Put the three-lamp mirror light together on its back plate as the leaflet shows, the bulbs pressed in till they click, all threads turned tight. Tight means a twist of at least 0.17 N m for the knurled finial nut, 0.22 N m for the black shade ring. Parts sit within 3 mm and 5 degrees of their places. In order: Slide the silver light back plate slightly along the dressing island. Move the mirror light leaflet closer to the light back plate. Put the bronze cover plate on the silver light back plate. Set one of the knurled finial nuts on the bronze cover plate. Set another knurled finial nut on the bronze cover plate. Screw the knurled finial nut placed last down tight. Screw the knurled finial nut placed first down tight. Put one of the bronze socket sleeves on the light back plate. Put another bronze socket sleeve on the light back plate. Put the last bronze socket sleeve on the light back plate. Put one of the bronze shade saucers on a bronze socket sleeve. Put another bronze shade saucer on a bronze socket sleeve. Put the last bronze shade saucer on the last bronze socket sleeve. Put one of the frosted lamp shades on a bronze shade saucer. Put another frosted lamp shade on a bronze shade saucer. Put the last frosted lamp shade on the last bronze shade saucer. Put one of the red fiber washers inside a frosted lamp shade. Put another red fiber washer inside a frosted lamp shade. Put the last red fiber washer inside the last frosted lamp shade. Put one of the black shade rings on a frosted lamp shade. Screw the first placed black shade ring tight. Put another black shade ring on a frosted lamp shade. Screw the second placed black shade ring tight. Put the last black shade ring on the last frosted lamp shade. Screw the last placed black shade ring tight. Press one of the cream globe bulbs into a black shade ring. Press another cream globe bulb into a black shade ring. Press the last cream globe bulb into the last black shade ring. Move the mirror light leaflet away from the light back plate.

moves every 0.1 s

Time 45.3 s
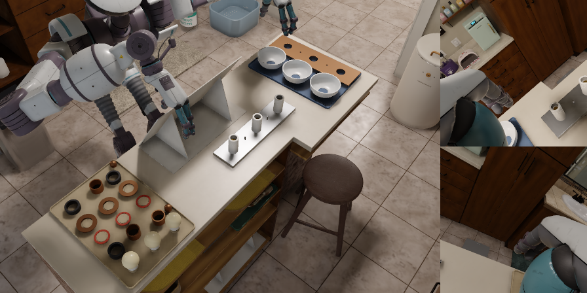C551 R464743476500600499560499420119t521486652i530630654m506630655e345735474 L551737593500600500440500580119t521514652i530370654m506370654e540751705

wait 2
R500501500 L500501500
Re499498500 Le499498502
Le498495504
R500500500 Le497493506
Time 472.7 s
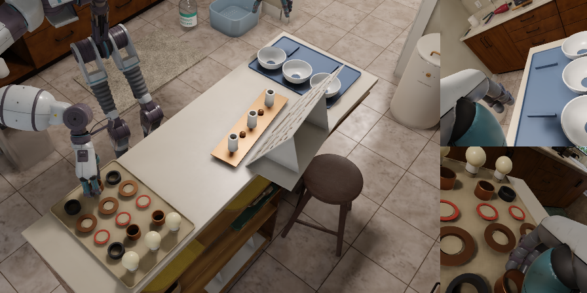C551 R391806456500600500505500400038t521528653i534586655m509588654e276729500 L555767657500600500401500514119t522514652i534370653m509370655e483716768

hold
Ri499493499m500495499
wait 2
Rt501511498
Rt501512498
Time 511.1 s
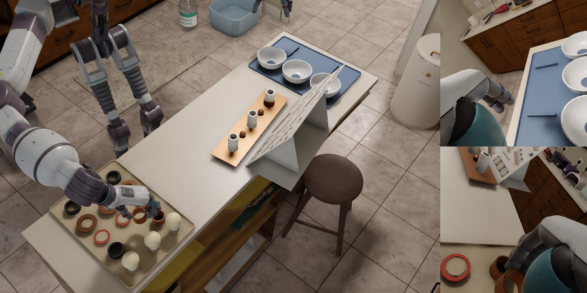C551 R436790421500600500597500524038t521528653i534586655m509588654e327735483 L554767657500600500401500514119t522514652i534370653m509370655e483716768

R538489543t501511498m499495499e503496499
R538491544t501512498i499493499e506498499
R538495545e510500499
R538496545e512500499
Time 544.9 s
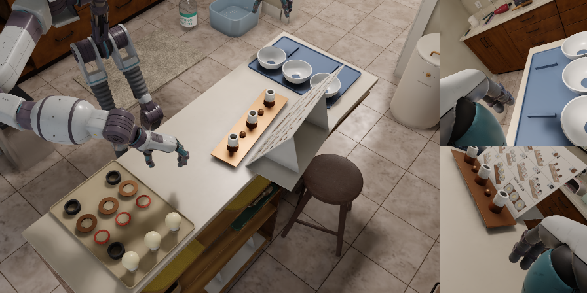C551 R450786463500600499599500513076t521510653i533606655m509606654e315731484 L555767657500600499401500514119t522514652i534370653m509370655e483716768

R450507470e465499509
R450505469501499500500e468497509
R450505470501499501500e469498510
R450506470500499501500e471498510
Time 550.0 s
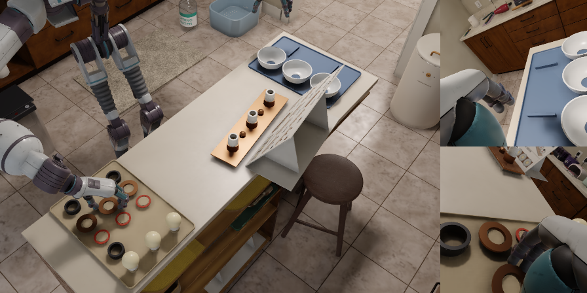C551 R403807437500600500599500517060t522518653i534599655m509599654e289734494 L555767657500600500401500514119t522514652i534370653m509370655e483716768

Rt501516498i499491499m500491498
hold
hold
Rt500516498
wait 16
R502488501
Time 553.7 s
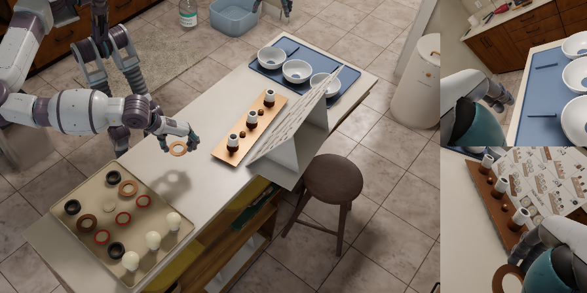C551 R464789486499600500599501517060t521518653i534598655m509599654e325733483 L554767657500600500401500514119t522514652i534370653m509370655e483716768

R543494537e542502497
R543494537e543501498
R543496537e545502500
R543494536e546501502
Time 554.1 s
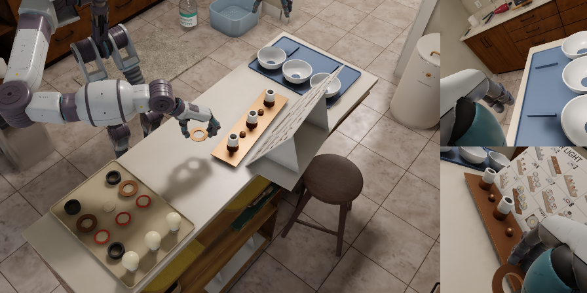C551 R482787501499600500599501517060t521518653i534598655m509599654e344734482 L555767657500600500401500514119t522514652i534370653m509370655e483716768

R543494536e547500504
R543496537e547501506
R544493536e548499508
R543495537e548500510
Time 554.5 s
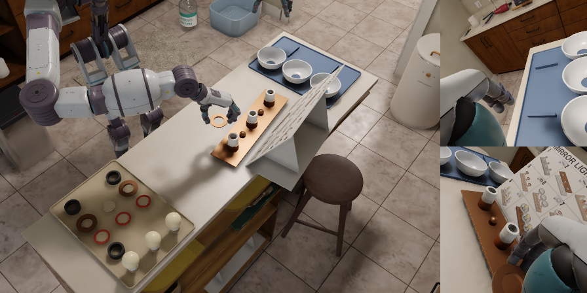C551 R500785516499600500599501517060t521518653i534598655m509599654e364734484 L555767657500600500401500514119t522514652i534370653m509370655e483716768

R543495537e548500512
R543495537e548499515
R543495536e548497517
R543494536e547497519
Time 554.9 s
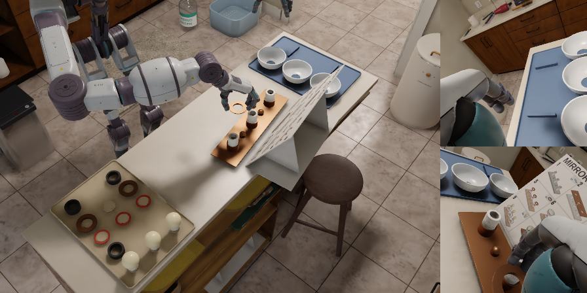C551 R518783531499600500599501517060t521518653i534598655m509599654e384733490 L555767657500600500401500514119t522514652i534370653m509370655e483716768

R543495537e547498521
R543494537e546497524
R543495536e545496526
R542496536e544497528
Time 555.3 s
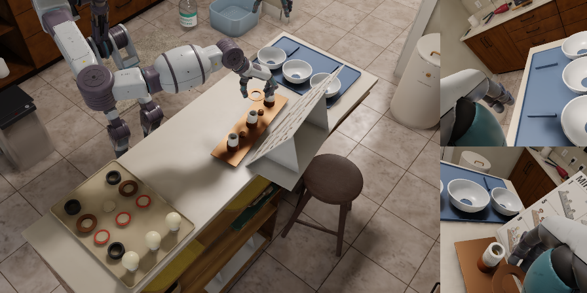C551 R536781546499600500599501517060t521518653i534598655m509599654e404731499 L555767657500600500401500514119t522514652i534370653m509370655e483716768

R540500534e540499528
R530507525e529503523
R518512515e517506515
R507511505e506506506
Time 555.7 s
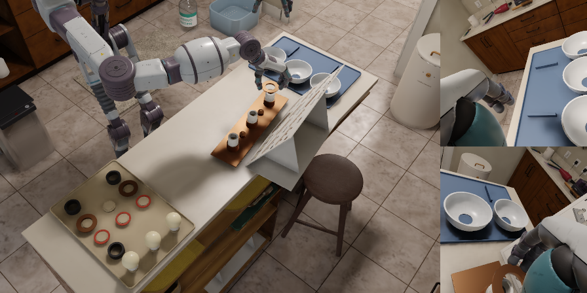C551 R549783557499600500599501517060t521518653i534598655m509599654e417732509 L555767657500600500401500514119t522514652i534370653m509370655e483716768

hold
hold
hold
R500501501
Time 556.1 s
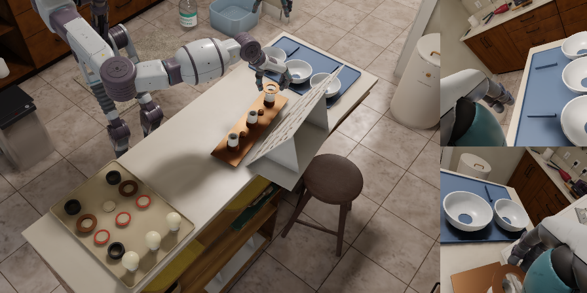C551 R549784557500600500599500517060t521518653i534598655m509599654e417733509 L554767657500600500401500514119t522514652i534370653m509370655e483716768

hold
hold
hold
hold
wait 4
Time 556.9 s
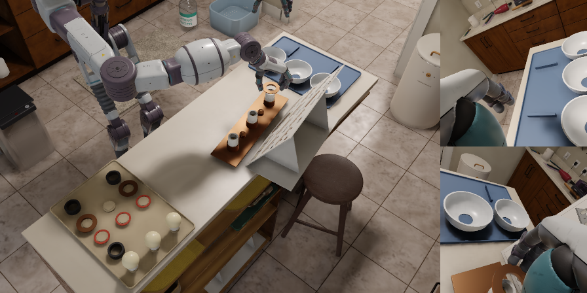C551 R549784557500600500599500517060t521518653i534598655m509599654e417733509 L555767657500600500401500514119t522514652i534370653m509370655e483716768

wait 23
R500504500
R500508500
R500510500
R500508499
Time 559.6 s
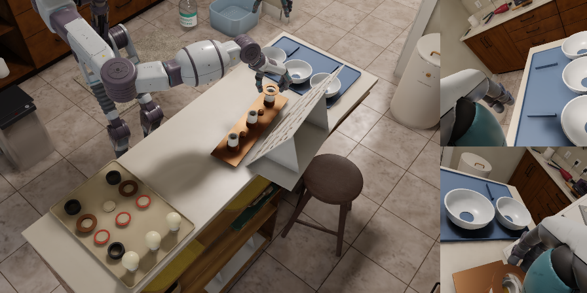C551 R549787557500600500599500517060t521518653i534598655m509599654e417734509 L555767657500600500401500514119t522514652i534370653m509370655e483716768

R500507499
R500507500
R500511500
R500516500
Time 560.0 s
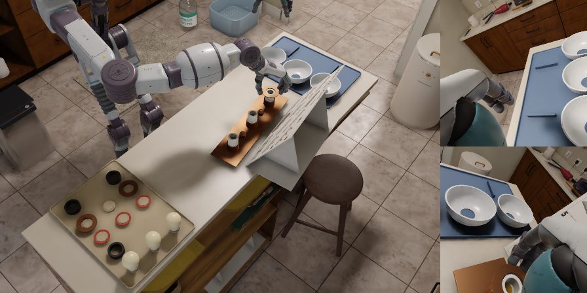C551 R549790557500600500599500517060t521518653i534598655m509599654e417736510 L555767657500600500401500514119t522514652i534370653m509370655e483716768

R500519500
R500518500
R500512500t499516498m501492499
hold
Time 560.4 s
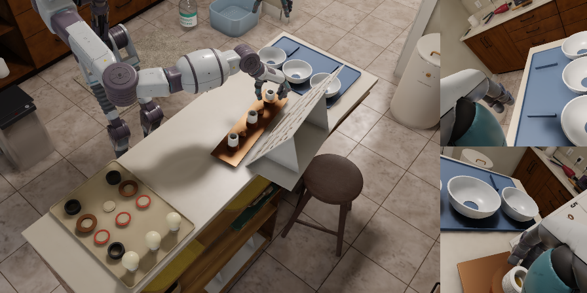C551 R549797557500600500599500517060t521518653i534598655m509599654e417741511 L555767657500600500401500514119t522514652i534370653m509370655e483716768

hold
hold
hold
hold
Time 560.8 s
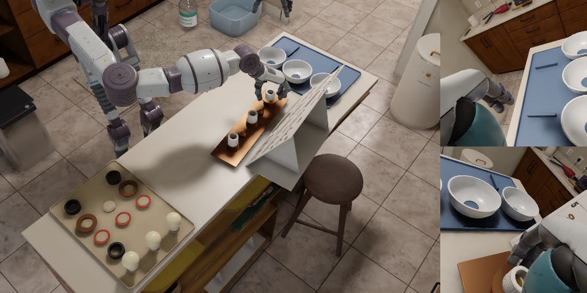C551 R549797557500600500599500517060t520518653i534598655m510599655e417741511 L555767657500600500401500514119t522514652i534370653m509370655e483716768

hold
Rt502515498
Rt501507500i499496500m500496500
Rt499500500i500501500m500500501
Rt499500500m500501500
Rt499500500i500501500
Rt500499500i500501500m500501499
Rt500499500i500502500m500502500
Rt500494500i500505500m500505500
Rt501495500
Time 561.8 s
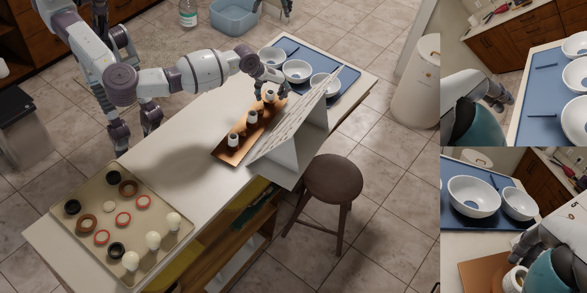C551 R549797557500600500599500517068t520514653i534602655m510603655e417741511 L555767657500600500401500514119t522514652i534370653m509370655e483716768

Rm499502500
Rt501499500
hold
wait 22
R500487500e501490497
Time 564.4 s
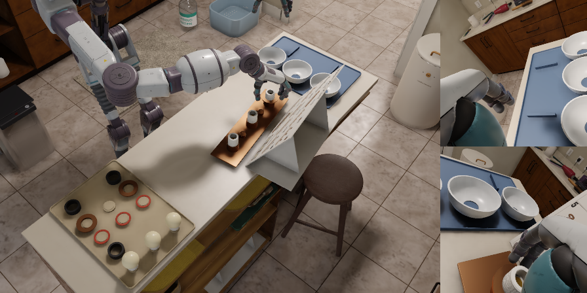C551 R549797557500600500599500517074t521511653i534605655m509605655e417741511 L555767657500600500401500514119t522514652i534370653m509370655e483716768

R498474498e499483494
R491463491e492479488
R481463485t500499500i500501500m500501500e483481482
R474471479501505500500e476485478
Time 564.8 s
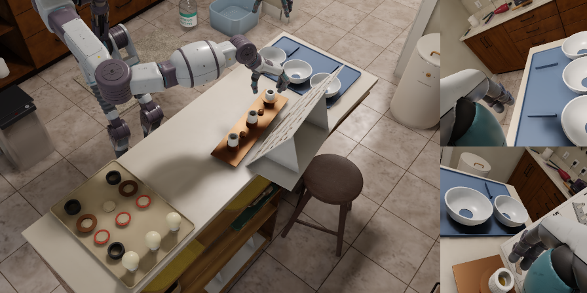C551 R544783553501600499599499516074t521511653i534605655m509605655e413733506 L555767657500600500401500514119t522514652i534370653m509370655e483716768

R469483475501512501500
R464493471500516501500
R461496469500518501500
R458500466500518501500e460498476
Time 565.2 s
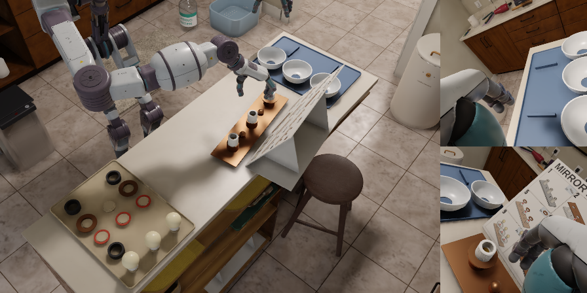C551 R529780541500600500600500493075t521510653i534606655m509606655e399731496 L555767657500600500401500514119t522514652i534370653m509370655e483716768

R457503465500517501500e458499478
R456504465500516501500e457501480
R456504465500516501500e457501483
R455506465500516501500e457502485
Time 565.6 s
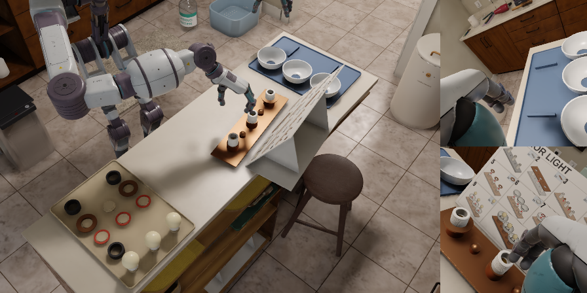C551 R511781527501600500595499470075t521510653i534606655m509606655e381732488 L555767657500600499401500514119t522514652i534370653m509370655e483716768

R456506464500516501500e457502487
R456506464500515501500e457502489
R456505465499515501500e458501490
R456505465499516501500e458500492
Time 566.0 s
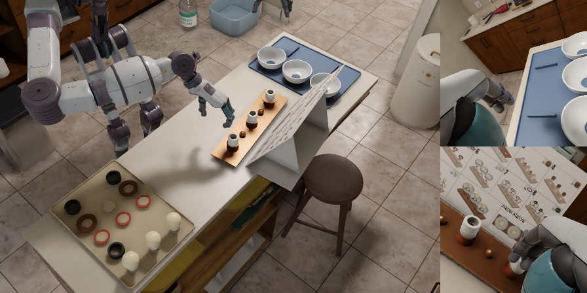C551 R492783512501600500586499449075t521510653i534606655m509606655e363732483 L555767657500600500401500514119t522514652i534370653m509370655e483716768

R456506465500516501500e459501494
R456505464500516501500e458500496
R456506464500516502500e459500497
R456505465500515501500e460499498
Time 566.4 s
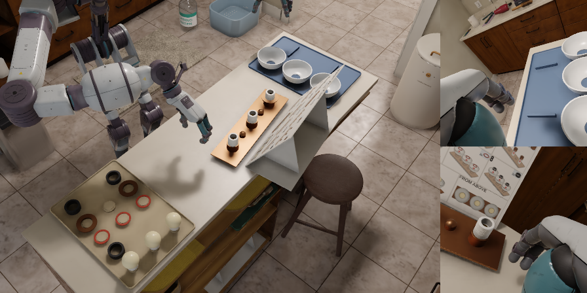C551 R474785498501600500572500431075t521510653i534606655m509606655e345733482 L555767657500600499401500514119t522514652i534370653m509370655e483716768

R457505465500515501500e460499499
R456505465500516501500e461499501
R457503464500516501500e462497503
R456505464500516501500e462498504
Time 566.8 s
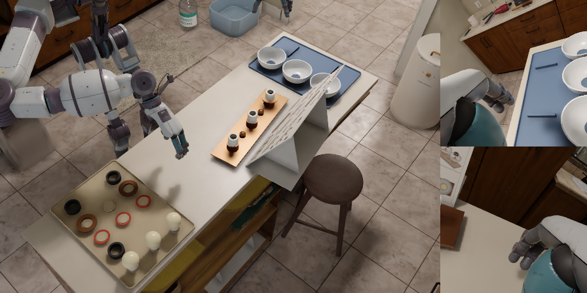C551 R456787483500600501555500417075t521510653i534606655m509606655e328732482 L555767657500600499401500514119t522514652i534370653m509370655e483716768

R456506465499516501500e463496504
R456506465499516501500
R456504464500516501500
R456504464500516501500
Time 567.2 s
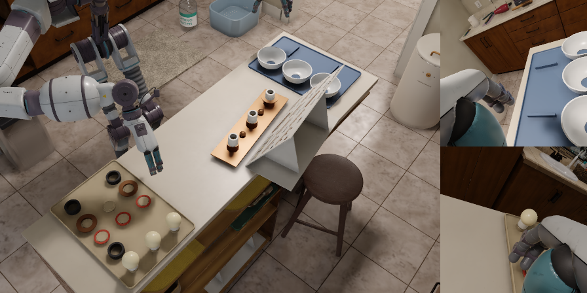C551 R440789471500600500537500407075t521510653i534606655m509606655e313732485 L555767657500600500401500514119t522514652i534370653m509370655e483716768

R456505465500515501500e469495508
R460505468499514500500e473494507
R465503471499513500500e476496507
R474504480500509501500e485498505
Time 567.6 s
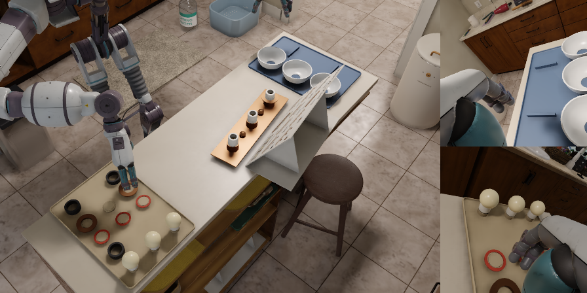C551 R421791456501600500516500401075t521510653i534606655m509606655e301730488 L554767657500600500401500514119t522514652i534370653m509370655e483716768

R484501487500506501500
R493501494
hold
hold
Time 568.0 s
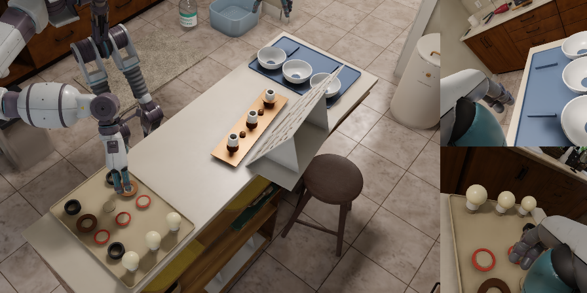C551 R418791454500600500512500401075t521510653i534606655m509606655e299729489 L555767657500600500401500514119t522514652i534370653m509370655e483716768

hold
hold
hold
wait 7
R500512500
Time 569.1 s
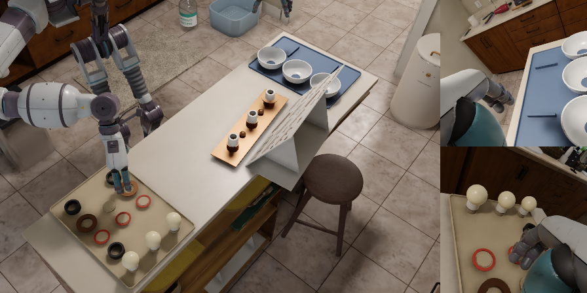C551 R418791454500600500512500401075t521510653i534606655m509606655e299729489 L555767657500600500401500514119t522514652i534370653m509370655e483716768

R501524500
R500531501
R501528500
R500525500
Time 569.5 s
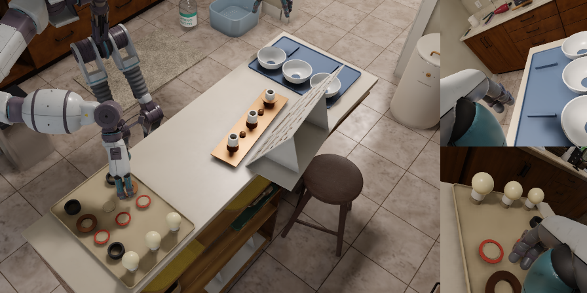C551 R419802454500600500512500401075t521510653i534606655m509606655e300734489 L555767657500600500401500514119t522514652i534370653m509370655e483716768

R500520500e501505500
R500512501
hold
R500500500
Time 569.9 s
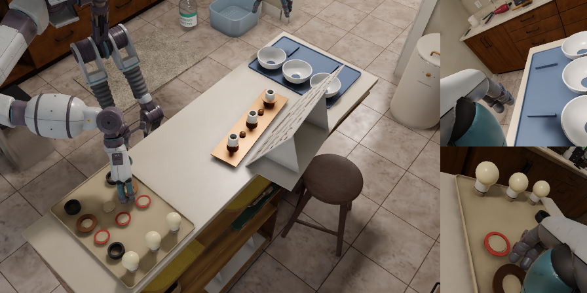C551 R419807454500600500512500401075t521510653i534606655m509606655e300735489 L555767657500600500401500514119t522514652i534370653m509370655e483716768

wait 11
Rm500499500
Rt501503500i500496500m500496500
Rt501507500i500493500m500493500
Rt500510500i500490500m500490500
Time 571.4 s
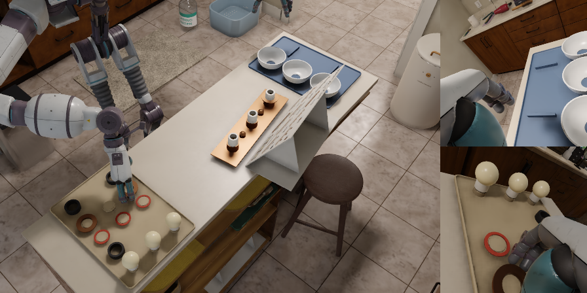C551 R419807454500600500512500401065t522515653i534601655m509601655e300735489 L555767657500600500401500514119t522514652i534370653m509370655e483716768

Rt500510500i500495500m500495500
Rt500499500i499500500m500499500
Rt500505500i499498500m500497499
Rt501511498i499494499m500494498
Rt501515498i499492499m500492498
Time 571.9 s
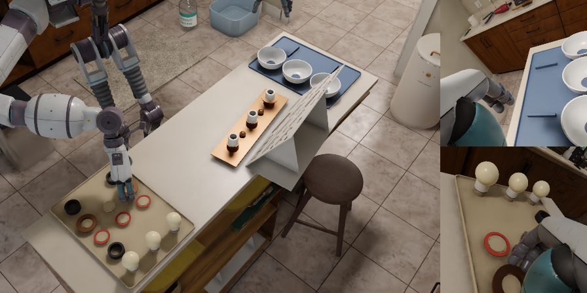C551 R419807454500600500512500401061t522517653i534598655m509598654e300735489 L555767657500600500401500514119t522514652i534370653m509370655e483716768

hold
Rt501516498i500491499m500491498
hold
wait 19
R503489503
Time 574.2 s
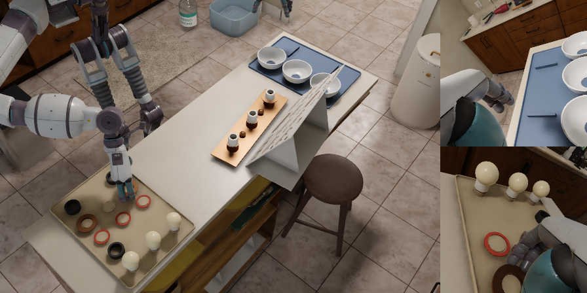C551 R419807454500600500512500401060t522517653i534598654m509598654e300735489 L555767657500600500401500514119t522514652i534370653m509370655e483716768

R508479508500499500500
R521477519500495500500
R533483530500490500500e522498493
R541488537500488500500e529500491
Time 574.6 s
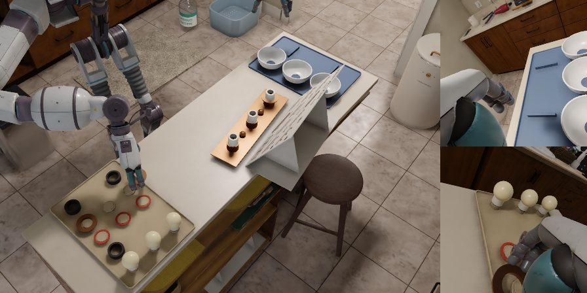C551 R428799463500600500522500402060t522517653i534597654m509598654e305734487 L554767657500600500401500514119t522514652i534370653m509370655e483716768

R543490538500488500500e533502491
R543492538500489500500e536504492
R542490538500489500500e537503493
R542490538501488500500e539502494
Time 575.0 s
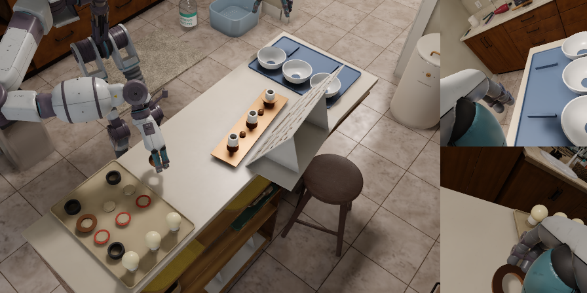C551 R444795477500600499535499406060t522517653i534597654m509598654e320735484 L555767657500600500401500514119t522514652i534370653m509370655e483716768

R543492538501488500500e540503495
R545490535500489499500e542502497
R546491534500489499500e544501498
R546491533500488500500e545500499
